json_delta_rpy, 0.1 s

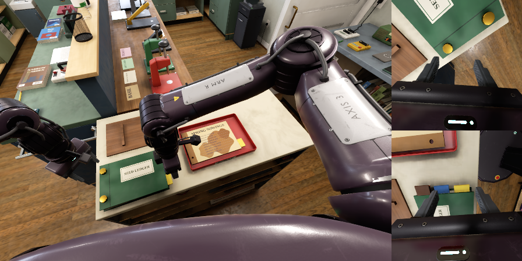R 359 56 115, 0 0 -100, -97 -23 0, 70. L 376 358 113, 0 0 -100, -88 47 0, 66. Base. Head -6 55. Camera 128 -4 662, 57 -6 -82, -10 -100 0

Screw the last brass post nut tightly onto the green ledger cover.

{"right": {"position": {"x": 0.6, "y": -1.7, "z": 1.2}}, "left": {"position": {"x": 5.9, "y": 1.8, "z": 1.4}, "rotation": {"roll": -0.1, "pitch": -0.1, "yaw": 0.0}}}
